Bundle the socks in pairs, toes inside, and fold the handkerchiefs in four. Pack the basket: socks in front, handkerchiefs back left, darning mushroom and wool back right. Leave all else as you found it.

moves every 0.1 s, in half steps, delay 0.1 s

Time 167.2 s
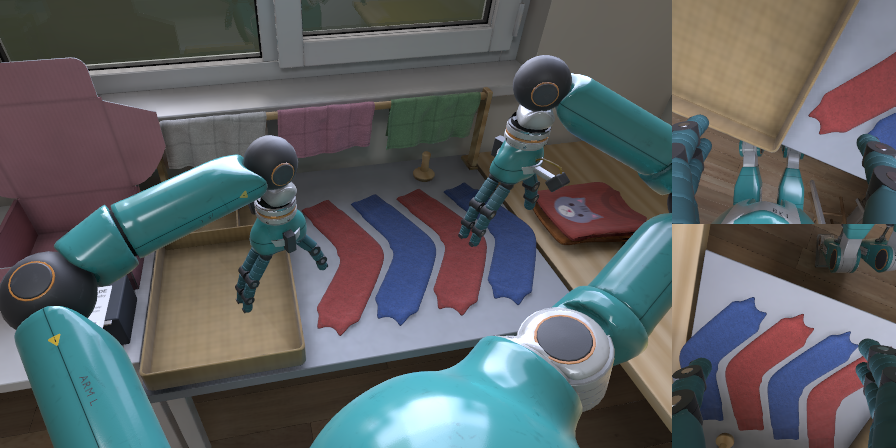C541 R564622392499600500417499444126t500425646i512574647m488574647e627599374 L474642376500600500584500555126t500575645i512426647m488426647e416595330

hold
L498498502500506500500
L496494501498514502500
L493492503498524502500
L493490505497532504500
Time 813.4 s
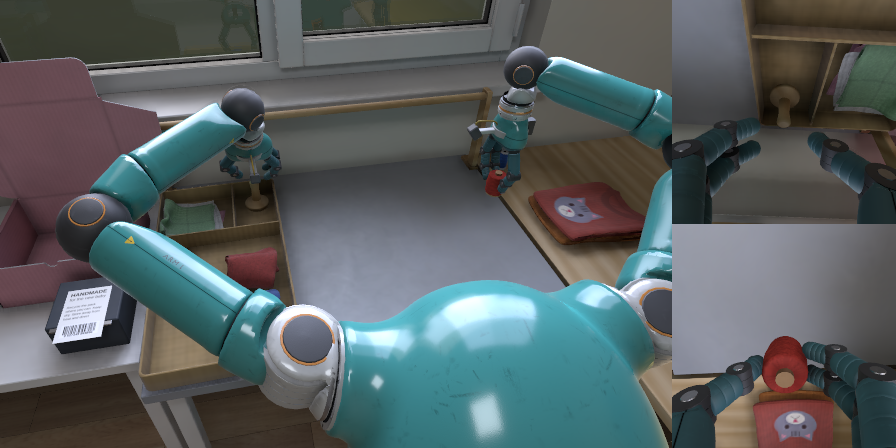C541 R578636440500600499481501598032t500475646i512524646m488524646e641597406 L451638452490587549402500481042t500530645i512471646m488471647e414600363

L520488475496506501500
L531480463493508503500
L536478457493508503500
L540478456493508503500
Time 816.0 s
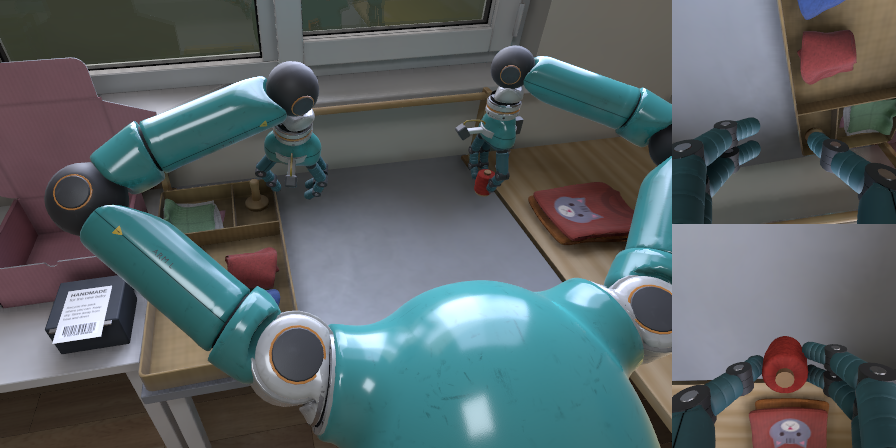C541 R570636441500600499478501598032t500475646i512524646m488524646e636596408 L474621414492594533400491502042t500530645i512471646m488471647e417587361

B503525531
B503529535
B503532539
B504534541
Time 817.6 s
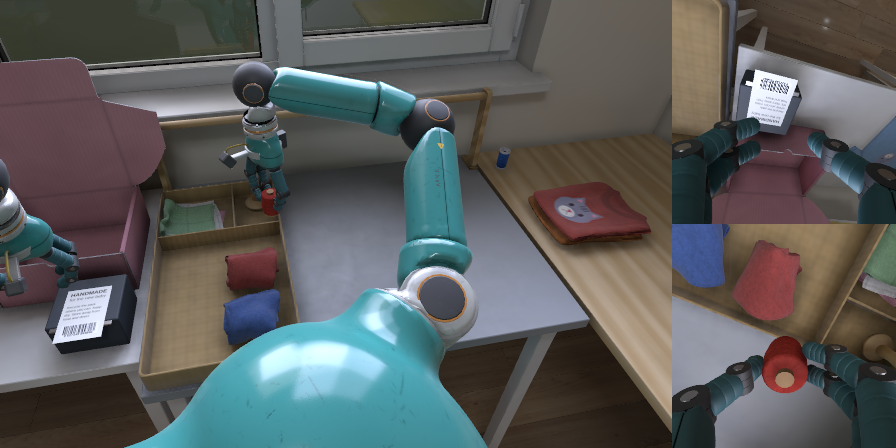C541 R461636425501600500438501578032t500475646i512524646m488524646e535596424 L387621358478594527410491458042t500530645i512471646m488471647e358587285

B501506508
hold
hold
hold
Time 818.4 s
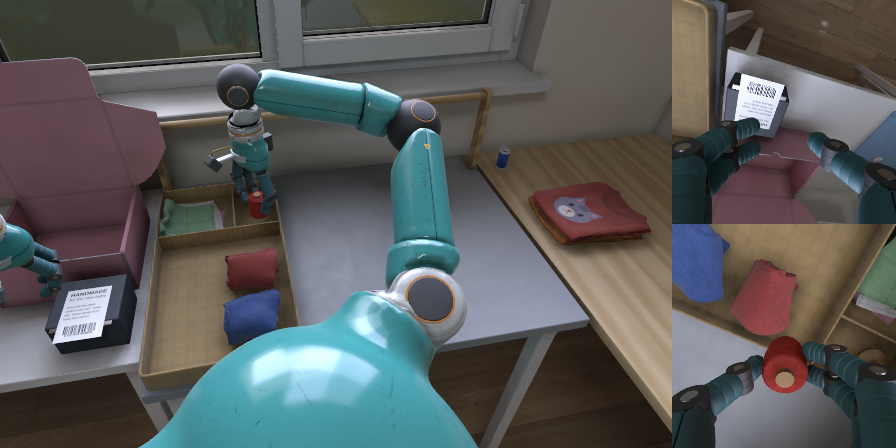C541 R457636423501600500436501576032t500475646i512524646m488524646e529596423 L384621354478594526411491456042t500530645i512471646m488471647e356587280

R492512535500474500500
R491512539500468500500e492496499
R491512541500466500500
R489512541500468500500
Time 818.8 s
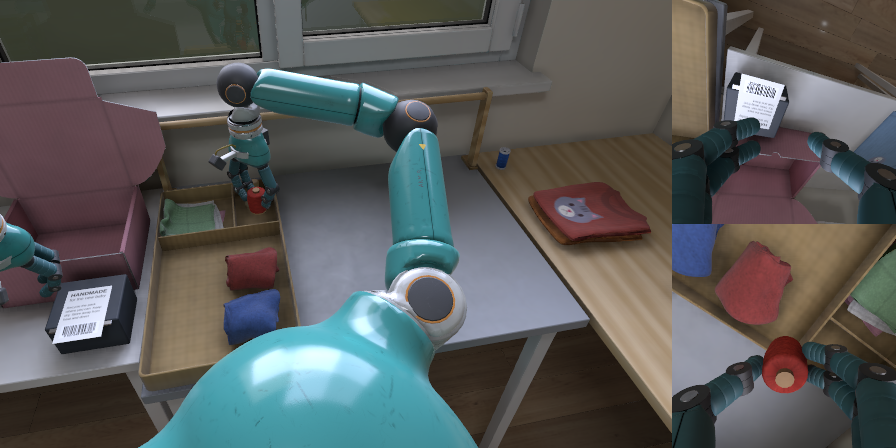C541 R455638431501600499421501561032t500475646i512524646m488524646e527597423 L384621355478594526411491456042t500530645i512471646m488471647e356587280

R489514543500468500500
R491514543502468500500
R491514539502468500500
R492514535500466500500
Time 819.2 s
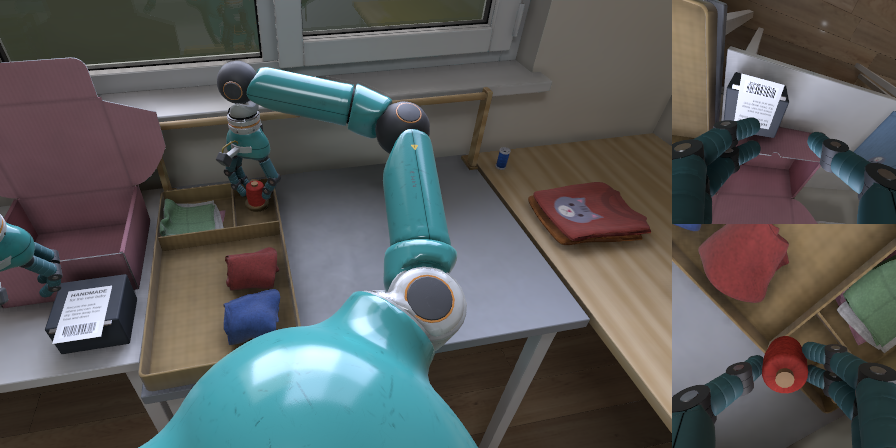C541 R453641440500600500409500541032t500475646i512524646m488524646e524598424 L384621355478594526411491456042t500530645i512471646m488471647e356587280

R493518529500466500500
R494522525500466500500
R494522521500466500500
R495522519500466500500e491514505
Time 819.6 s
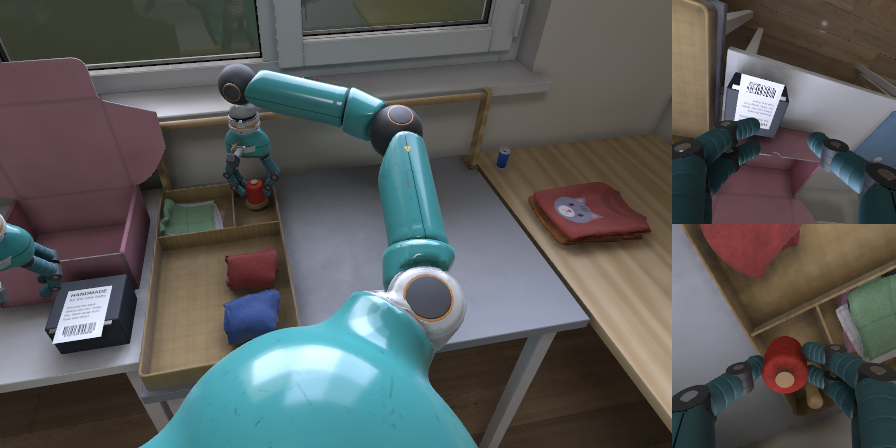C541 R451645446500600500401500516032t500475646i512524646m488524646e521600424 L384621354478594526411491456042t500530645i512471646m488471647e356587280

R495524519500466500500e489518506
R495524517500466500500
R495518515500472500500
R498512512500480500500e494496499
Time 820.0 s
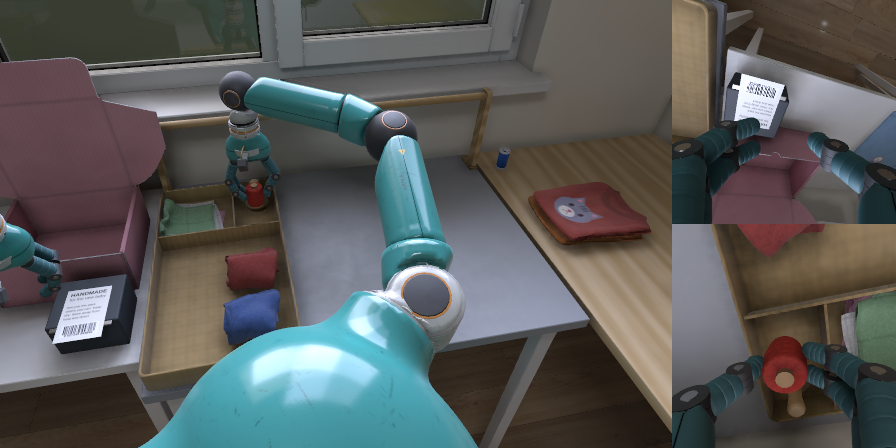C541 R450650450500600500400500491032t500475646i512524646m488524646e519603425 L384621355478594526411491456042t500530645i512471646m488471647e356587280

R499506506502490500500e498490498
hold
R500500500500500500500
hold
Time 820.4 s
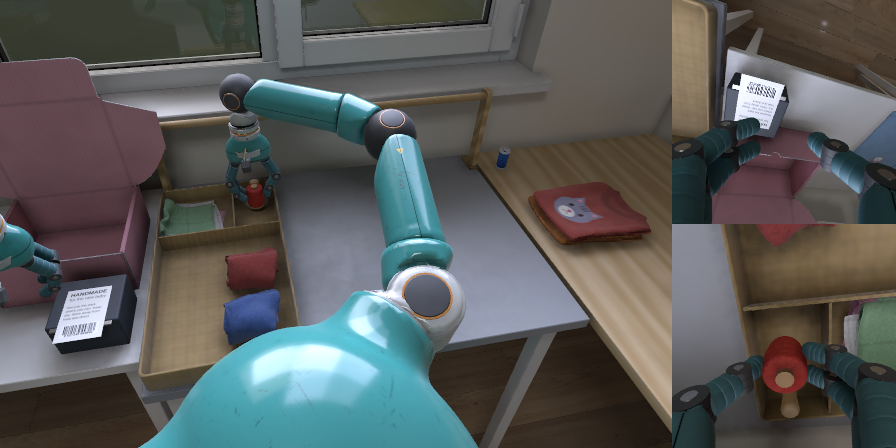C541 R450651452500600501401500484032t500475646i512524646m488524646e519602425 L384621354478594526411491456042t500530645i512471646m488471647e356587280

hold
R500502500500508500500
R500506502500518500500
R498508502500526500500
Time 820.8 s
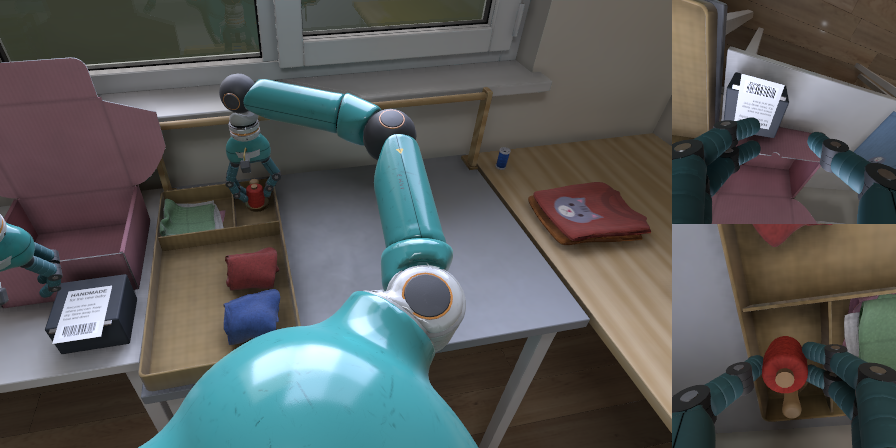C541 R450652452500600500401500488032t500475646i512524646m488524646e519602425 L384621354478594526411491456042t500530645i512471646m488471647e356587280

R498510502500530500500t500511496
R500510502500532500500
R500510502500532500500
R498510502502532502500
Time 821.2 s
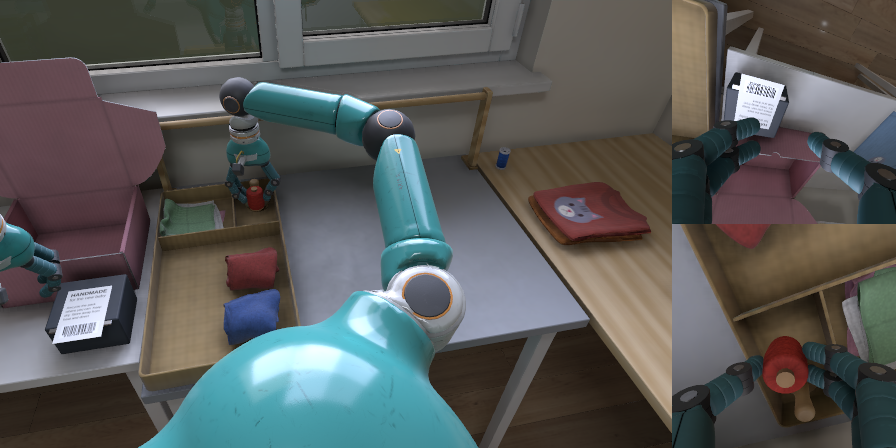C541 R450654452501600500401501511032t500475645i512524646m488524647e518602425 L384621354478594526411491456042t500530645i512471646m488471647e356587280

R498510502502532502500
R500510502500532500500
R500510502500532500500
R500510502500532500500
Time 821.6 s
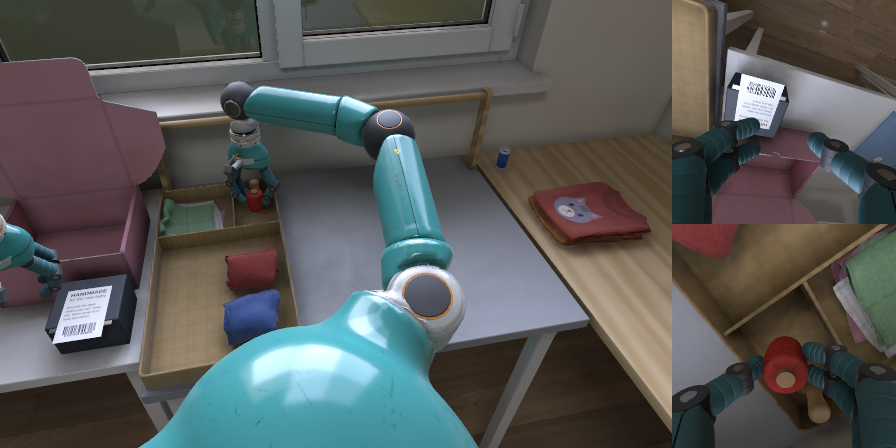C541 R449656453500600500406500535032t500475645i512524646m488524647e518602425 L384621354478594526411491456042t500530645i512471646m488471647e356587280

R500510502500530500500
R500512502500524500500
R500516502500518500500
R500522500500510500500
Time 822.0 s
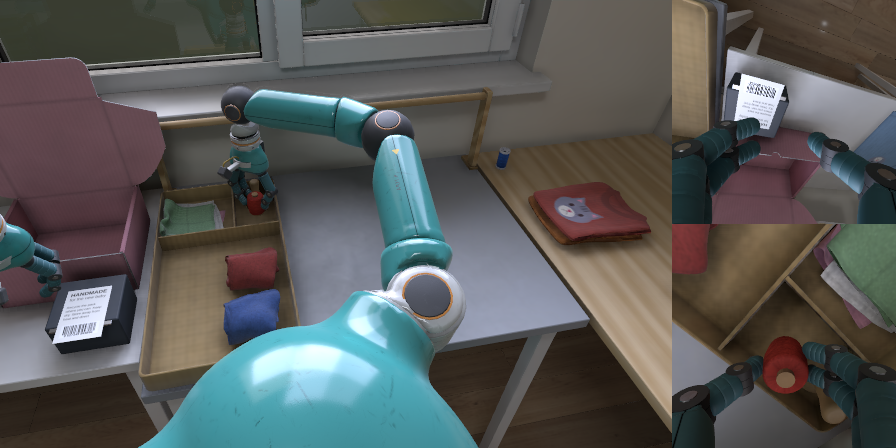C541 R449659453500600500415500553032t500475645i512524646m488524647e518602425 L384621354478594526411491456042t500530645i512471646m488471647e356587280

R500524500
R500520500
R500516500e504512503
hold
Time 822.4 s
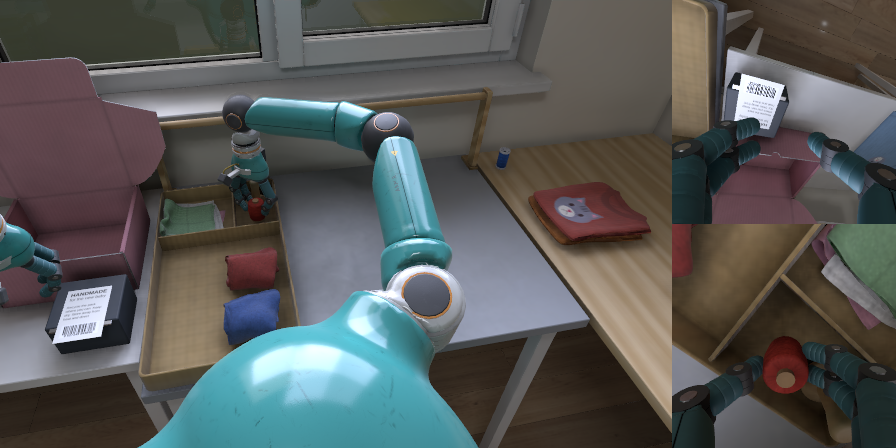C541 R449663453500600500417500556032t500475645i512524646m488524647e518604426 L384621354478594526411491456042t500530645i512471646m488471647e356587280

hold
hold
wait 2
R500502500
R500504500
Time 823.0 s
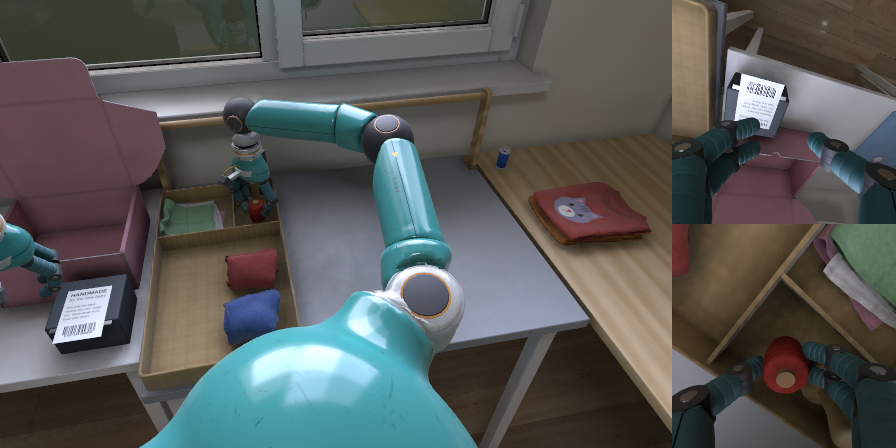C541 R449664453500600500417500556032t500475645i512524646m488524647e518605426 L384621354478594526411491456042t500530645i512471646m488471647e356587280

R500506500
R500508500
R500508500
R500506500
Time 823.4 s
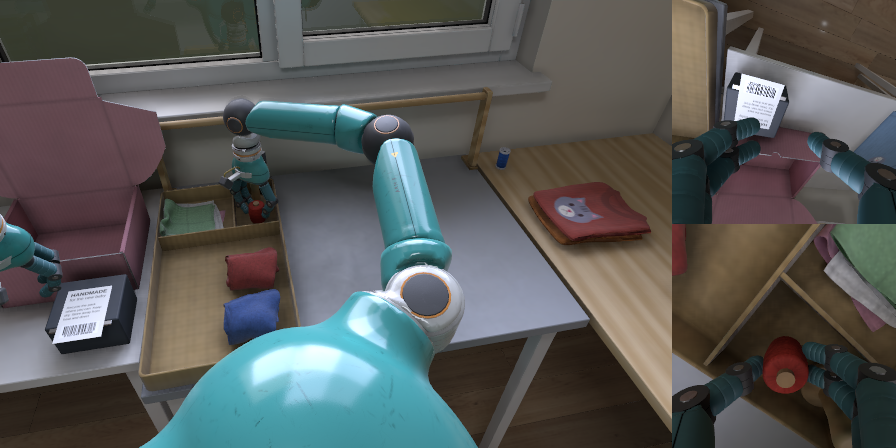C541 R449665453500600500417500556032t500475645i512524646m488524647e518605426 L384621354478594526411491456042t500530645i512471646m488471647e356587280

R500506500
R500506500
R500506500
R500500500
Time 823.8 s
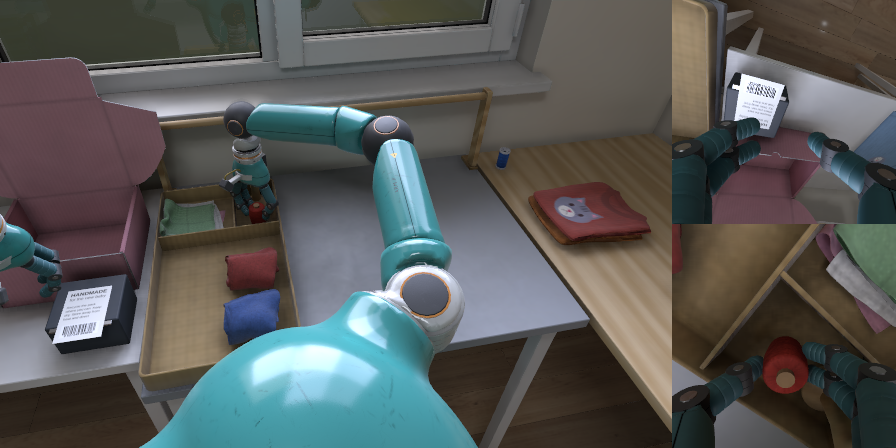C541 R449666453500600500417500556032t500475645i512524646m488524646e518606426 L384621354478594526411491456042t500530645i512471646m488471647e356587280

hold
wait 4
Rt500509498i500494499m500493498
Rt500504499i500497499m500497499
Rt500499500i500501500m500501500
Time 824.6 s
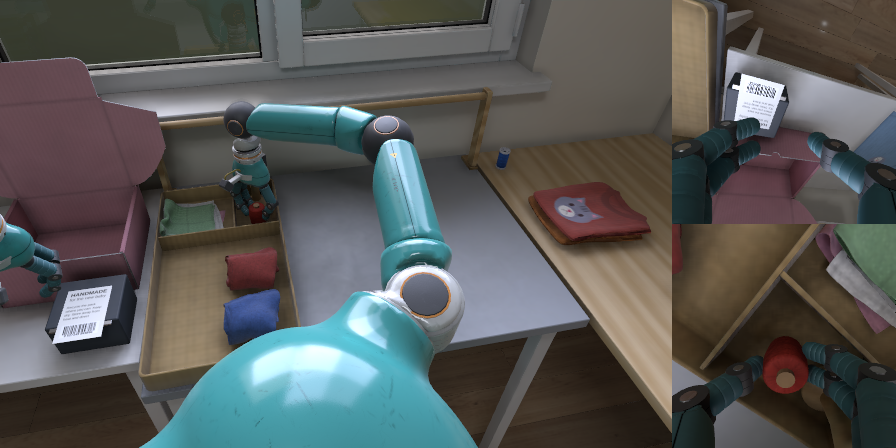C541 R449666453500600500417500556032t500475645i512524646m488524647e518606426 L384621354478594526411491456042t500530645i512471646m488471647e356587280

Rt500498500i500502500m500502500
Rt500497500i500503500m500503500
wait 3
Rt500498500i500502500m500502500
Rt500497500i500503500m500503500
Rm500502500
hold
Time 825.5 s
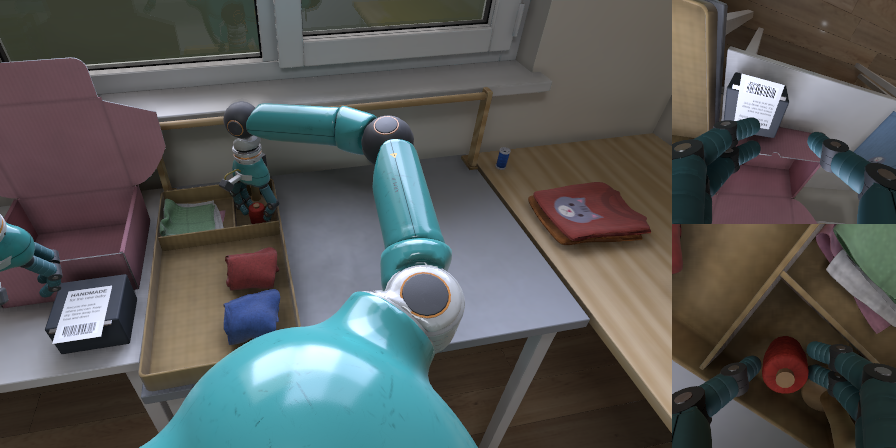C541 R449666453500600500417500556042t500470646i512529647m488529647e518606426 L384621354478594526411491456042t500530645i512471646m488471647e356587280

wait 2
R500490500
R500480500
R500472500
R500466500
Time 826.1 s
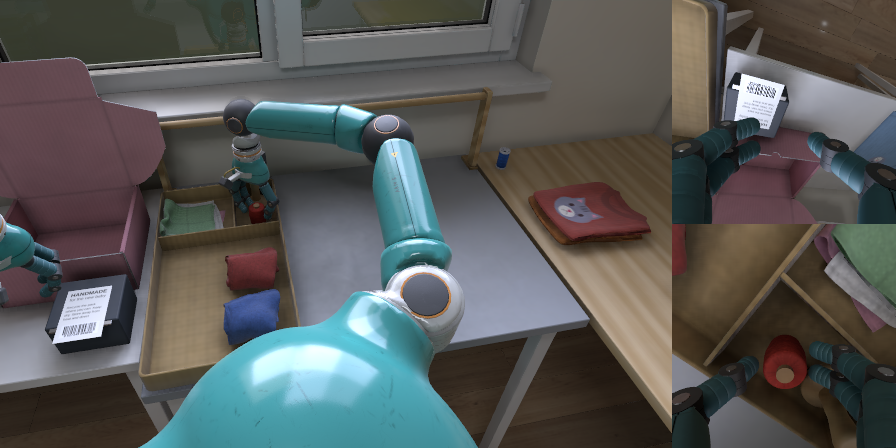C541 R449664453500600500417500556044t500469646i512530647m488530647e518605426 L384621354478594526411491456042t500530645i512471646m488471647e356587280

R500464500
R500466500t500496500i500504500m500504500
R500466500t500488500i500512500m500513500
R501468496500498500500t500483500i500517500m500517500
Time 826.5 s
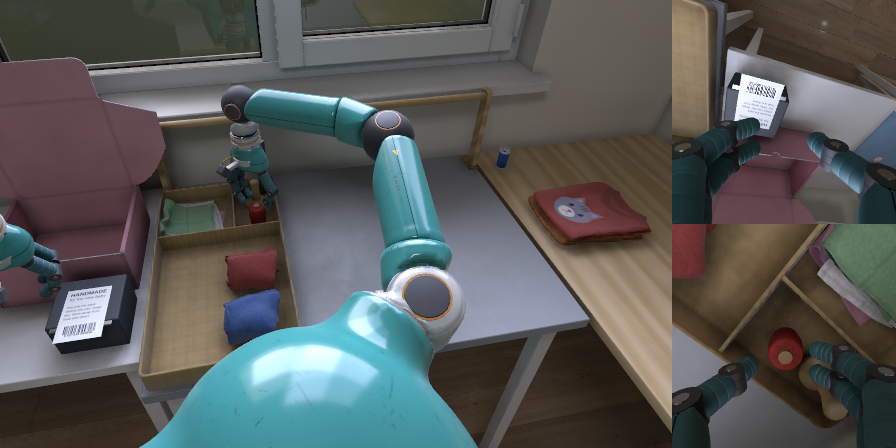C541 R449657453500600500417500556045t500468646i512531647m488530647e518602425 L384621354478594526411491456042t500530645i512471646m488471647e356587280

R500468490500488500500
R502470486500480500500
R503470482500476500500
R501472482500476500500
